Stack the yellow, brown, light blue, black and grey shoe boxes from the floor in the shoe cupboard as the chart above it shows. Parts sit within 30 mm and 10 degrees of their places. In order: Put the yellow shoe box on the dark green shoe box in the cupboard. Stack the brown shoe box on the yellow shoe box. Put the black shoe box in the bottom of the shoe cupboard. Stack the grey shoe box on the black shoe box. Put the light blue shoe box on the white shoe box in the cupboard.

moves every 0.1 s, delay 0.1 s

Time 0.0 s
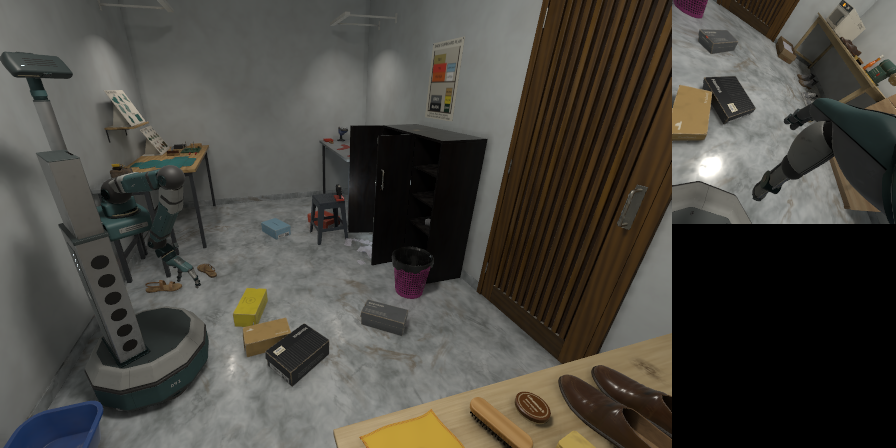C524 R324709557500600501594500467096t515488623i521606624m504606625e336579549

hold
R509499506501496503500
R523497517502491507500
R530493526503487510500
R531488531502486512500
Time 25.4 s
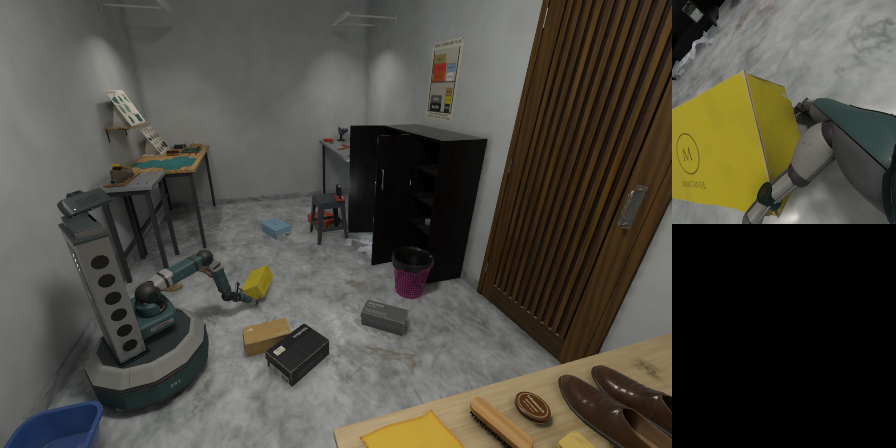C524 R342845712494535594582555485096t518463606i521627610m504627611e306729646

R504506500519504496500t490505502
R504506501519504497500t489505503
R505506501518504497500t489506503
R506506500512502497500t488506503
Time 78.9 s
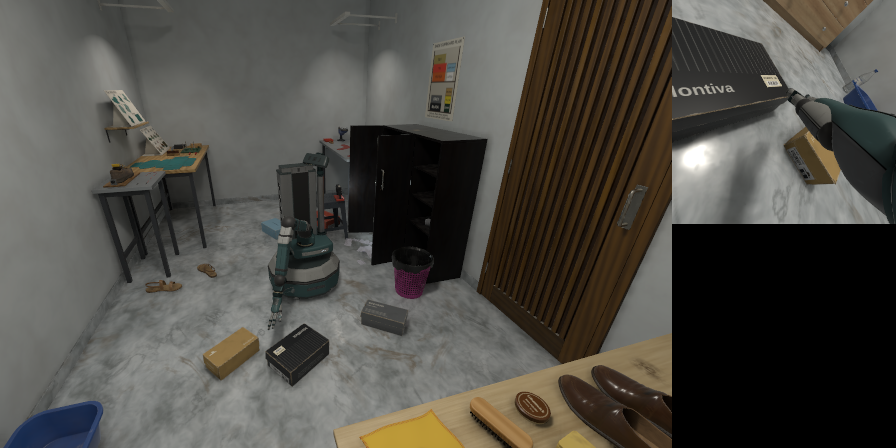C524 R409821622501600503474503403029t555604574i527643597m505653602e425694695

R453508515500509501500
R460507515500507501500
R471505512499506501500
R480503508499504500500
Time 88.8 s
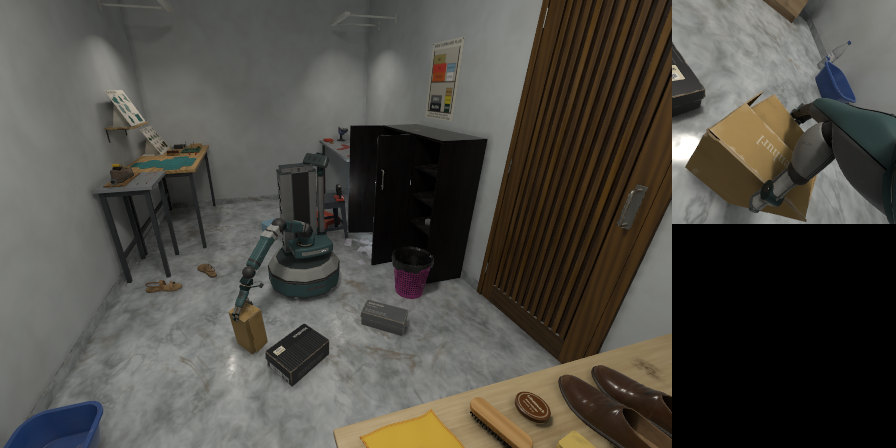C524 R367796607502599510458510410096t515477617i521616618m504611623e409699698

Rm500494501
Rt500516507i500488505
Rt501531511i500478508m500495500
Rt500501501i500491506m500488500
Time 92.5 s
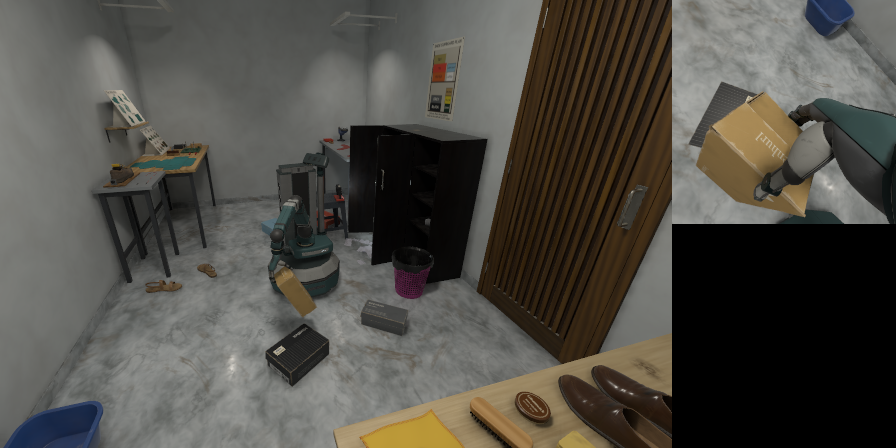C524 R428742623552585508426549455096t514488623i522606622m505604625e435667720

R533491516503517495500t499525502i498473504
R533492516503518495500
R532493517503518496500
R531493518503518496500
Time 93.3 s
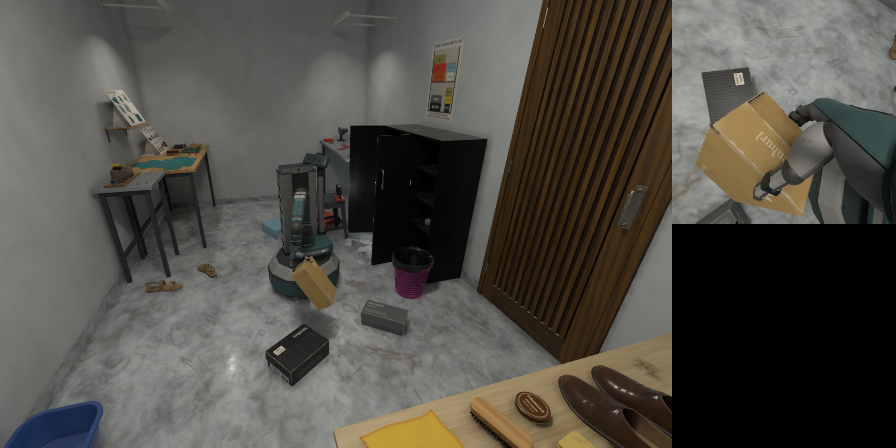C524 R454736638560578485421561502096t515488623i521606622m504604625e443660735

R529493523504518498500
R528493524504518498500t499525502i499472504
R527492525503518499500
R527492525503517499500
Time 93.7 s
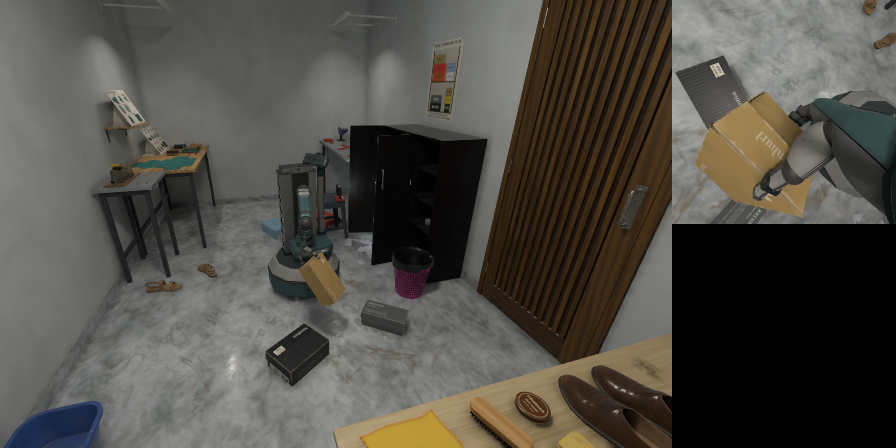C524 R466734647556578472427563526096t515488623i521606622m504604625e446657743

R526492525504517500500
R524492526504518500500
R523492527503518500500
R522492528503518501500
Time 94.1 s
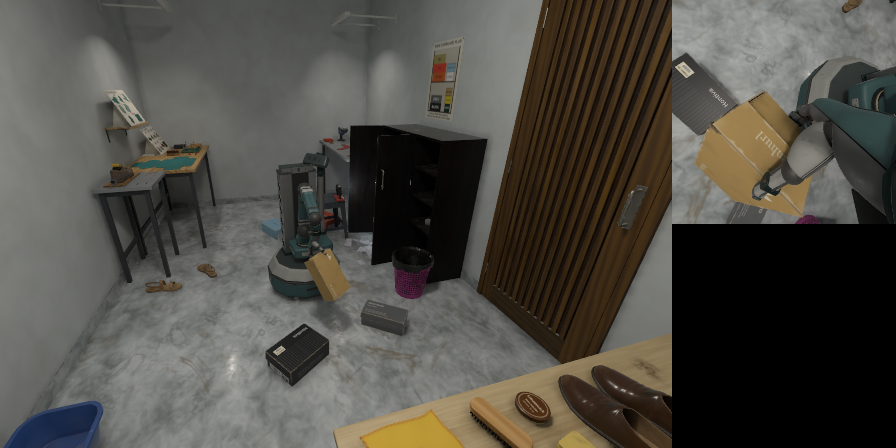C524 R476731658548579462437561548096t516488623i521606622m505603625e447655750

R521492528503518501500
R518493526502516501500
R511495516501510501500
Rt498526502m501472500
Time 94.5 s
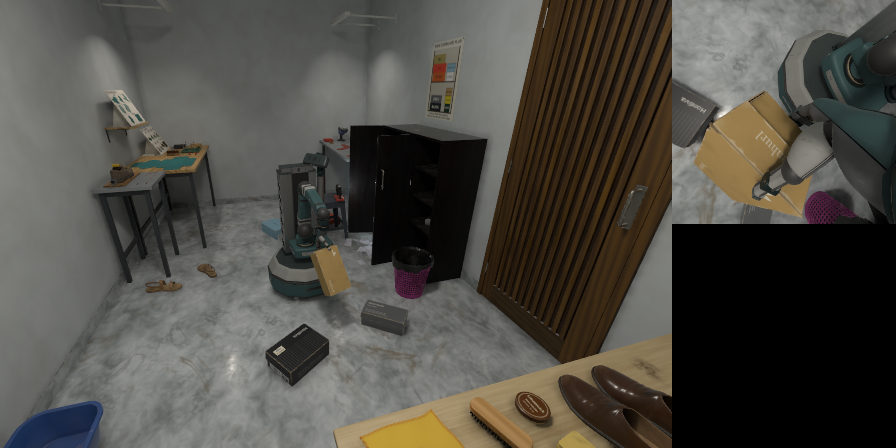C524 R484728670536582455450558565096t516488623i521606622m505603625e447655757

hold
hold
R500499500
hold
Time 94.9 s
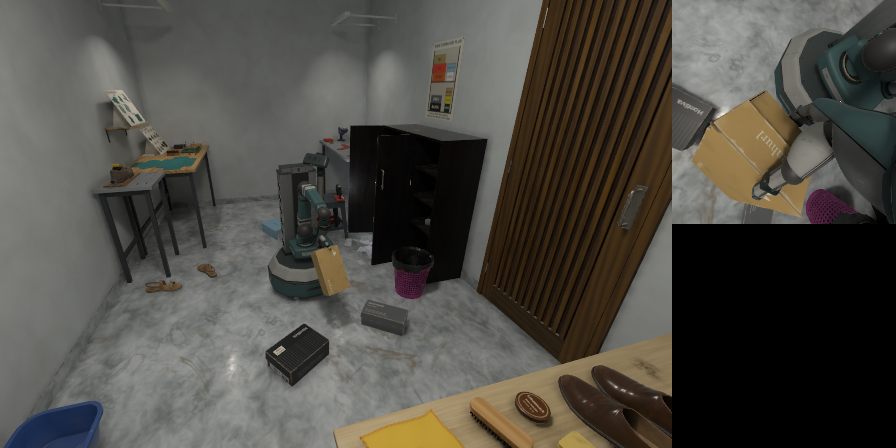C524 R484728670535582455451557566096t516488623i521606622m505604626e447655757

B499500503
B495500510
B488500520
B482500531
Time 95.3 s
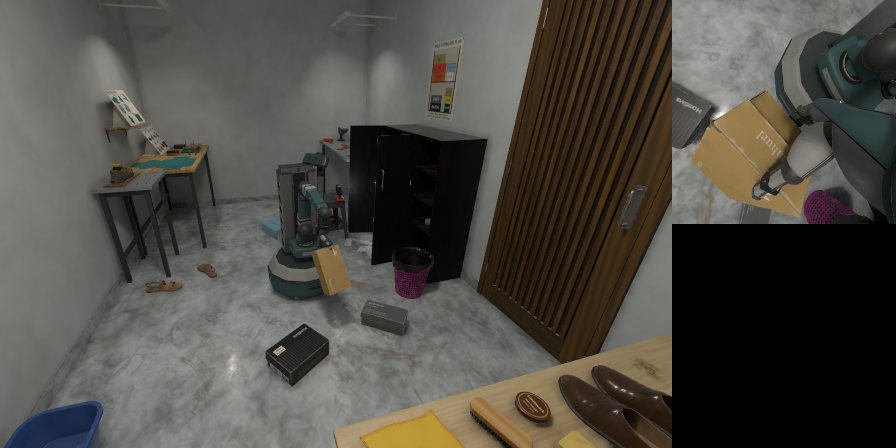C524 R487728673536582456449557564096t516488623i521606622m505603626e447655759

R500498501 B477499541
B472499550
B467498557
R500499500 B463498564
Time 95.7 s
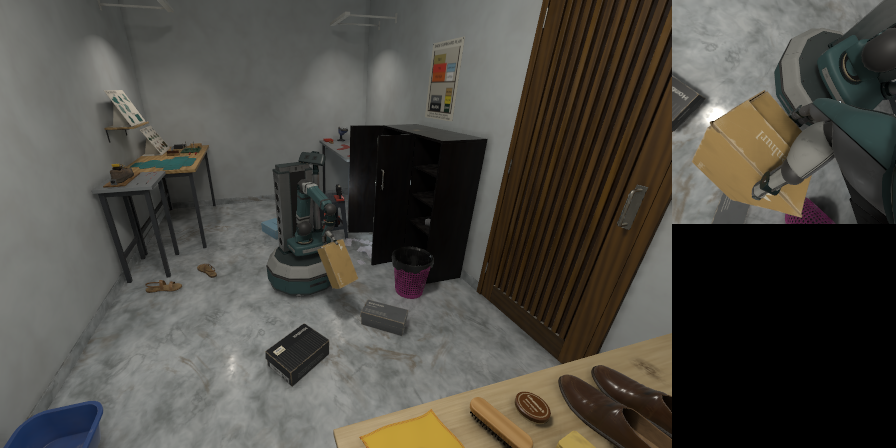C524 R495728689542582461441557557096t516488623i521606622m505604626e445654768

B460498569
R500499501 B458497574
R500499501 B456497579
B455497579
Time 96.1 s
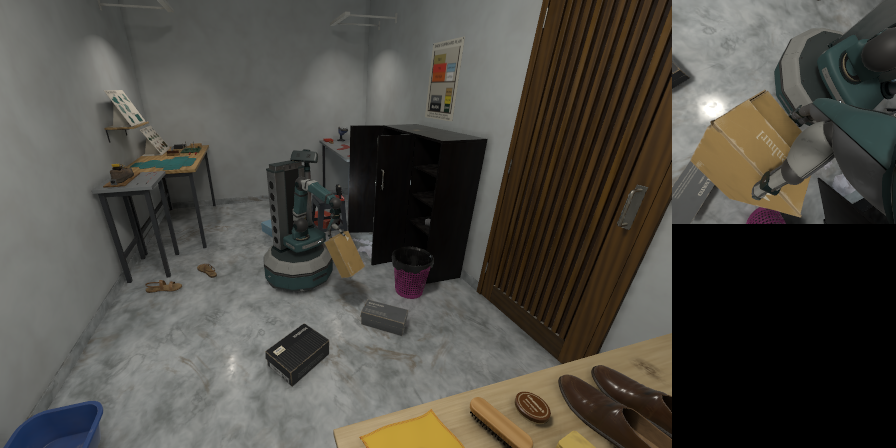C524 R505728719549582471430557543096t516488623i521606622m505603626e439654784

R500499500499499499500 B455497579
B456497578
B458497575
B460497571
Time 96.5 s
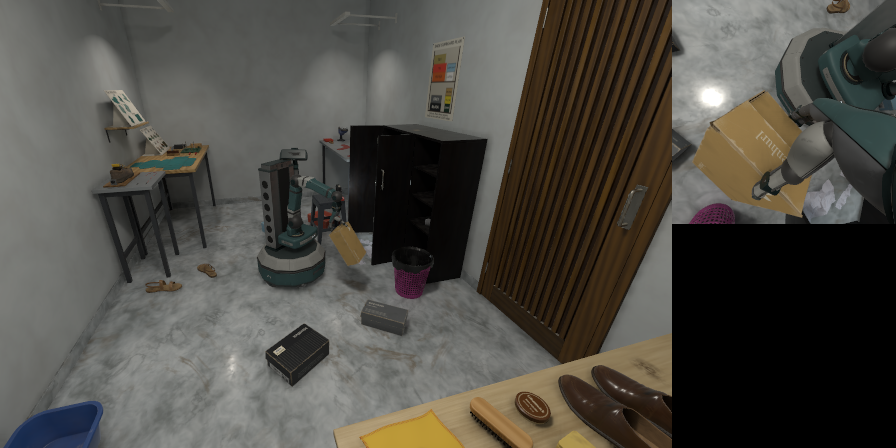C524 R507728754555582483422558525096t516488623i521606622m505604626e428654802

B464497564
R499499499 B468498556
B472498547
B477498539
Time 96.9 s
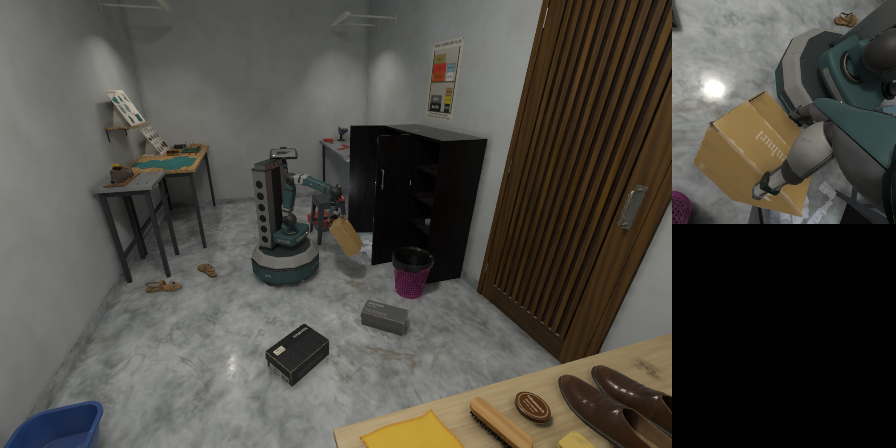C524 R503728780557582494419558510096t516488623i521606622m505604626e416654813

B483499530
R500499499 B489499519
R500499499500501500500 B495499510
R500499499 B499499509
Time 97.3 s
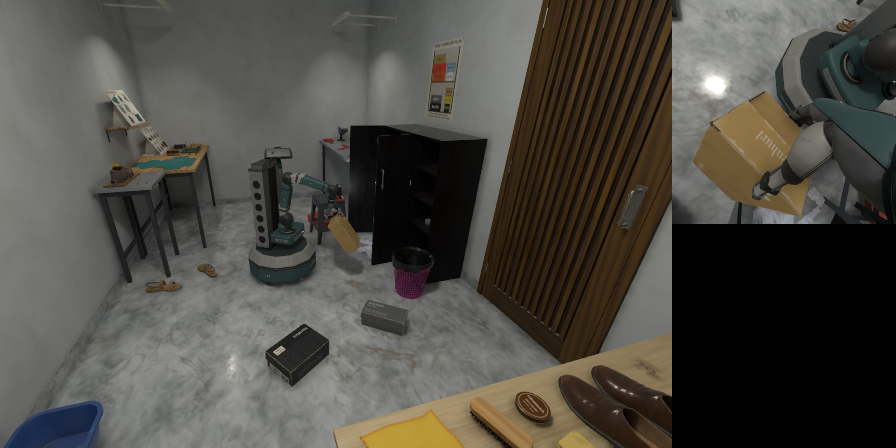C524 R500728791558582498418558504096t516488623i521606622m505603626e409654818

B501499519
B500499536
B500499551
R499499501t496526502i500472504m500472499 B500499561
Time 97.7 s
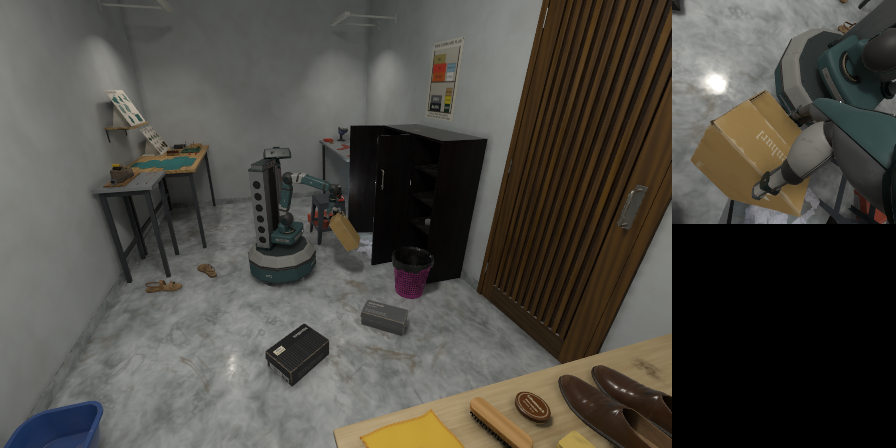C524 R502728800557582502418557498096t516488623i521606622m505603626e409655819

B500499568
R500499501 B500499572
R500499501500499499500 B501499571
R500499500 B501499568
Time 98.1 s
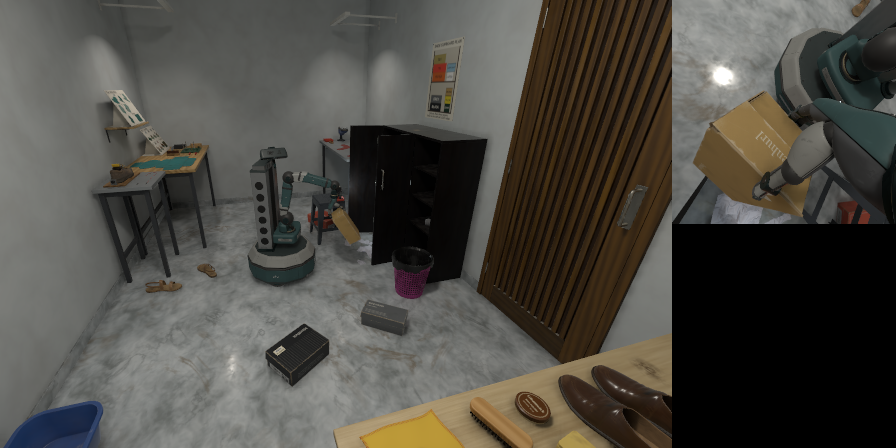C524 R505728824556582514420557482096t515488623i522606622m505604626e410654824

R500499499500500499500 B500499560
B500499550
B501499536
B501499522
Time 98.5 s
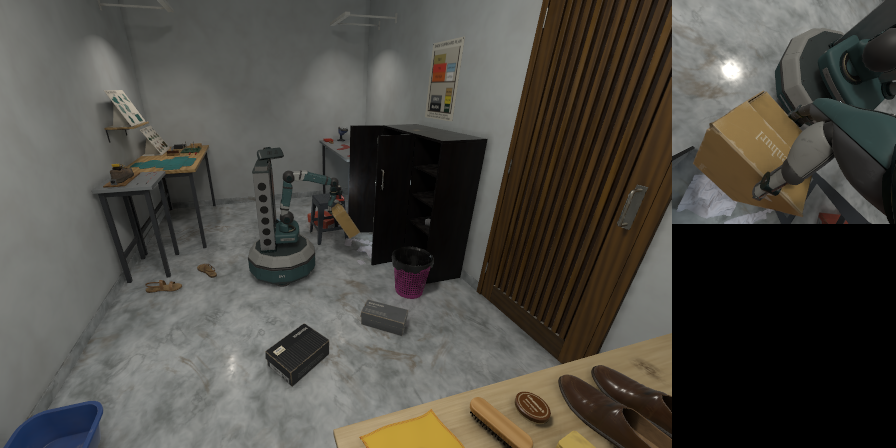C524 R503728844553582523425557468096t515488623i522606622m505604626e409654829

R500499499 B502499511
B510499513
B522499528
B535501551
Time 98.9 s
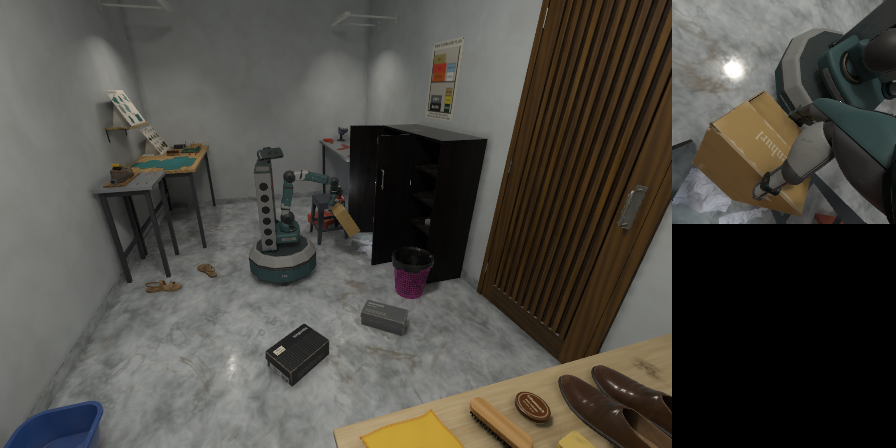C524 R505728849552582525426558466096t515488623i522606622m505604626e411654830

B543502569
R500499501 B548503576
Rt498526502i498472504 B550504578
B548504575
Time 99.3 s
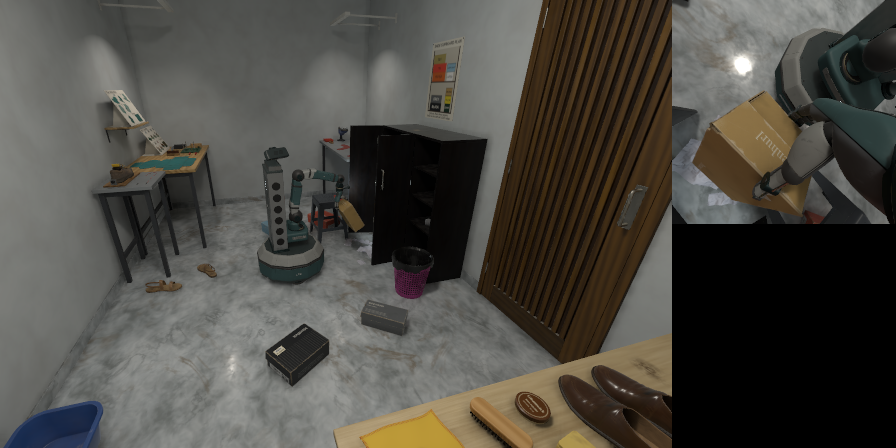C524 R517728874547582534433557453096t515488623i522606622m505604626e426654838

B542503565
B533503551
B522502535
R500499499
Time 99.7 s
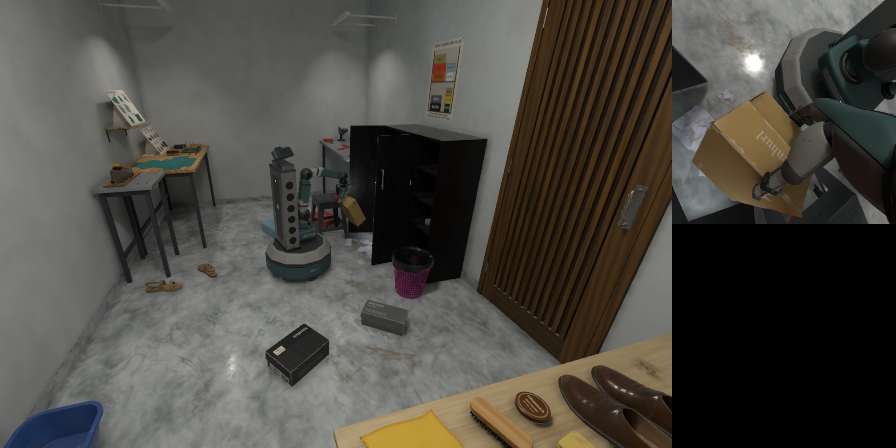C524 R523728899540582541442557443096t515488623i521606622m504603626e441654849

R500499498
hold
hold
hold
